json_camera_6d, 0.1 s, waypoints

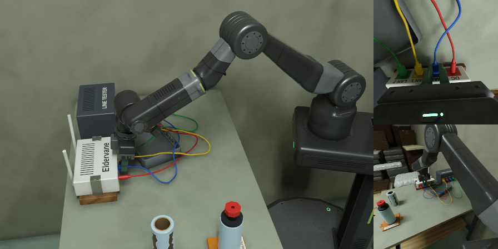R -197 128 1282, -15 80 58, 16 60 -78, 14. Base. Camera 939, 0 -79 -61
{"arm": {"position": [-0.197, 0.128, 1.282], "rotation": [0.975, 0.025, 0.221, 0.162, 0.603, -0.781], "gripper": 0.014}, "base": [0.000, 0.000, 0.000]}

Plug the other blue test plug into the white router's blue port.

{"arm": {"position": [-0.197, 0.128, 1.282], "rotation": [0.975, 0.022, 0.221, 0.163, 0.603, -0.781], "gripper": 0.032}, "base": [0.000, 0.000, 0.000]}
